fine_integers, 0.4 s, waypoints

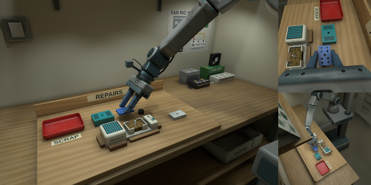R 532 437 67, -5 63 -78, 100 8 0, 38. Base. Camera -19 617 387, 84 -36 -41, -40 -92 0
53235,43650,6726,-17405,-18922,-6188,3758,0,0,0

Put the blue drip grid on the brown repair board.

54348,43654,3735,-17418,-18929,-6282,3360,-2,1,1
